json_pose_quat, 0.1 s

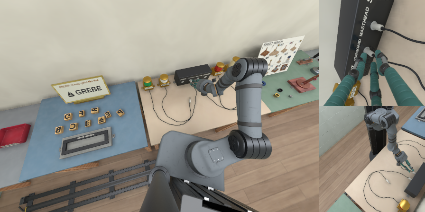R 660 44 71, 66 36 -66, 12 -92 -38, 26. Base. Camera 2 184 799, 45 11 -89, 24 -97 0
{"arm": {"position": [0.660, 0.044, 0.071], "rotation": [0.203, -0.910, 0.012, -0.361], "gripper": 0.026}, "base": [0.000, 0.000, 0.000]}

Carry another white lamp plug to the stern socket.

{"arm": {"position": [0.626, 0.039, 0.086], "rotation": [0.172, -0.930, 0.042, -0.322], "gripper": 0.037}}
